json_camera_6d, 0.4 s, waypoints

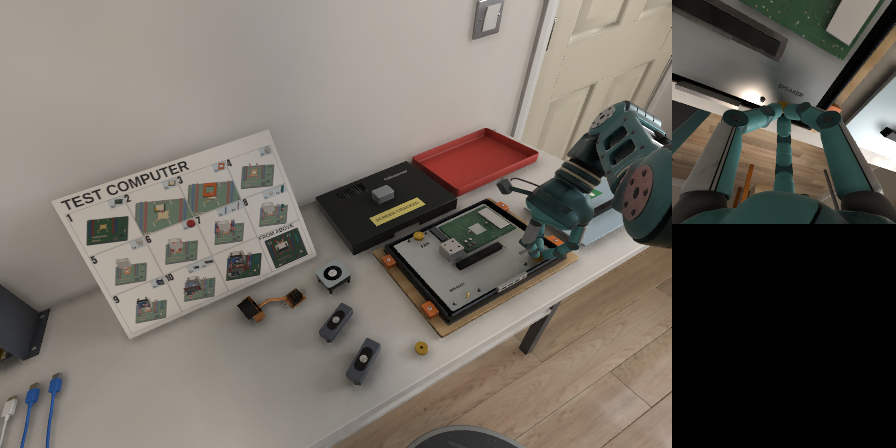R 399 49 630, 14 73 67, 93 -34 17, 5, tips 0 -11 153, 8 5 152, -11 6 153. Base. Camera 559, -13 -73 -67
{"arm": {"position": [0.399, 0.049, 0.630], "rotation": [-0.352, -0.598, 0.720, 0.925, -0.338, 0.171], "gripper": 0.005, "thumb": [0.000, -0.011, 0.153], "index": [0.008, 0.005, 0.152], "middle": [-0.011, 0.006, 0.153]}, "base": [0.000, 0.000, 0.000]}

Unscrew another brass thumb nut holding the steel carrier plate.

{"arm": {"position": [0.397, 0.046, 0.625], "rotation": [0.137, -0.684, 0.717, 0.982, -0.001, -0.189], "gripper": 0.005, "thumb": [0.000, -0.011, 0.153], "index": [0.011, 0.006, 0.153], "middle": [-0.008, 0.005, 0.151]}, "base": [0.000, 0.000, 0.000]}
